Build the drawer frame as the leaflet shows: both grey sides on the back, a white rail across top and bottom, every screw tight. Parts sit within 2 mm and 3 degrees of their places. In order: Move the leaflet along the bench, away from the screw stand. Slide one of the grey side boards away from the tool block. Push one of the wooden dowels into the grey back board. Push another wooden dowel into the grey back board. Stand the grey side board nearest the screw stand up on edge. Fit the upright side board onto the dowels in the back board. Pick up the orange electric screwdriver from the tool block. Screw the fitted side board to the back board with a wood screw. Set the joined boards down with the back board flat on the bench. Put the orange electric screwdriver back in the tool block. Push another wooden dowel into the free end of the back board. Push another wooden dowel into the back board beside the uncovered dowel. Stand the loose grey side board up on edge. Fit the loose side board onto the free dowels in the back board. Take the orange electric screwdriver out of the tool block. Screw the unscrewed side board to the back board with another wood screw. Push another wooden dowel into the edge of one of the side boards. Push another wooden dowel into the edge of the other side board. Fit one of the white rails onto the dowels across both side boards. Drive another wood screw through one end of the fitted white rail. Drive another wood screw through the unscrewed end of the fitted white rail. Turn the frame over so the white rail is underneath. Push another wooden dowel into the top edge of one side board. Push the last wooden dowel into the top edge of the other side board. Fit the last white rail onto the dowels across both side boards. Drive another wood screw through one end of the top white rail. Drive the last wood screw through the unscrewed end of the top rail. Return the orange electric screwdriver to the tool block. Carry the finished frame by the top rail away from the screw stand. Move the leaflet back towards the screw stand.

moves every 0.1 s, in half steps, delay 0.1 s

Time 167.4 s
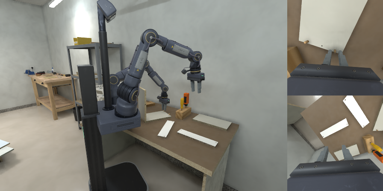C516 R591564487513599502458504591045e510480474 L553640601500600500439500579022e500524598

L498428500e474462504
L498450501
L498474500
hold
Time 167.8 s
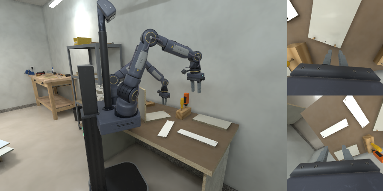C516 R591564487513599502458504591045e510480474 L553626601500600500439500579022e495515599

hold
hold
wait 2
B502494505
B507484513
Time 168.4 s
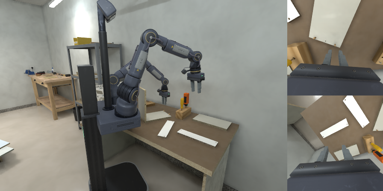C516 R591564487513599502458504591045e510480474 L553625601500600500439500579022e494514598

B513473523
B518463532
B521454539
B525447545
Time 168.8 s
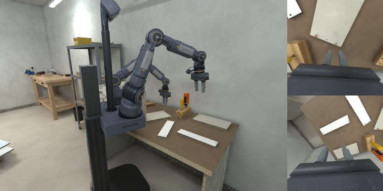C516 R600564490513599503452504588045e520480471 L556625601500600500434500576022e497514595

B527442550
B529440552
B529440551
B528442550
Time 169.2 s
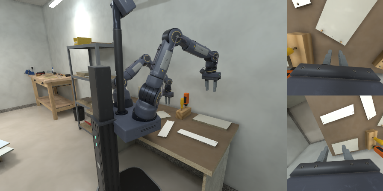C516 R622565496513599505440504580045e545480467 L562625600500600500425500566022e505514586

B526446547
B522454540
B518462532
B513471525
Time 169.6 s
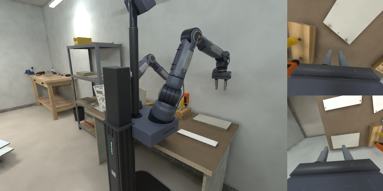C516 R642565505512599506430504571045e570480466 L569625600500600500416500555022e514514578

B508482516
hold
hold
hold
